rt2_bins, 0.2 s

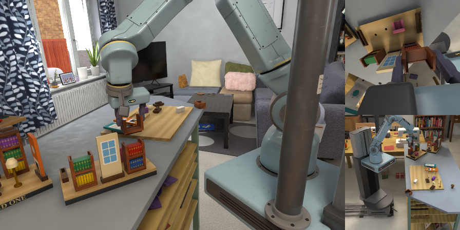R 318 395 176, 25 -2 -97, -7 -100 0, 57. Camera -281 599 393, 80 -50 -32, -54 -84 -4

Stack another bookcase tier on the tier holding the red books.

0 122 133 118 128 128 129 65
